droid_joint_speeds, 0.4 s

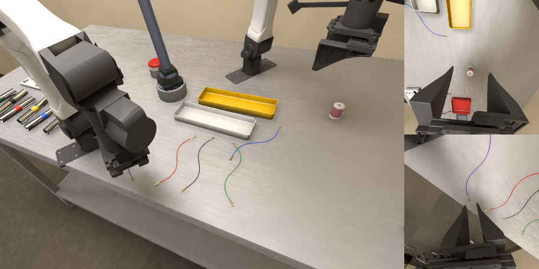R joints 19 -5 120 68 92 23, 236 -225 77, -4 -4 -100, 6 100 -5, 22. L joints -1 7 86 87 88 24, 321 284 167, 0 -3 -100, -42 91 -2, 75. Camera 619 -213 478, -61 30 -74, 52 85 -9

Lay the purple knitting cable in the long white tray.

[-0.24, -0.05, 0.24, -0.30, -0.04, -0.36, 0.71, -0.17, 0.05, -0.06, 0.00, 0.02, 0.00, 0.00]
